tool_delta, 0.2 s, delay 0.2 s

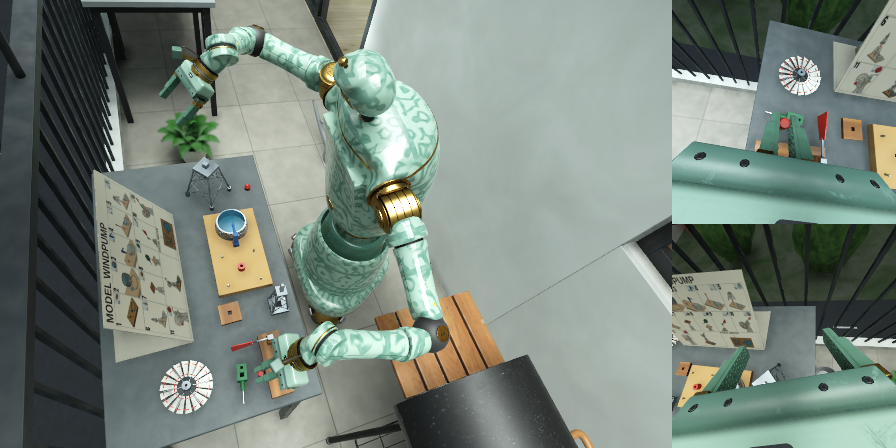R -292 826 847, -60 69 -40, -56 -1 83, 103. L 20 987 190, -62 77 -17, -26 0 96, 13. Base. Camera 1144, 17 83 53, 98 -20 0

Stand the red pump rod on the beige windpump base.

R500500500500500500500 L569538516487501515488 B500500500
